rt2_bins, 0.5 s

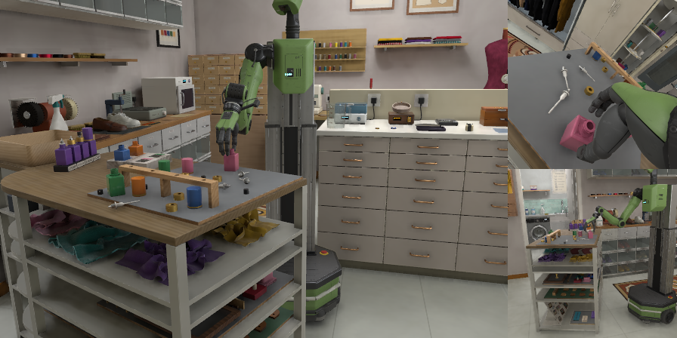R 602 -262 966, 0 -2 -100, 95 -33 1, 62, tips 15 8 125, 24 85 126, 7 85 125, -10 40 66. Base. Camera 2114 -143 1260, -97 -2 -24, -2 100 -2

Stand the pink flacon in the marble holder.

0 128 130 112 129 128 128 89 128 128 128 128 128 128 128 128 128 128 128 128 128 128 128
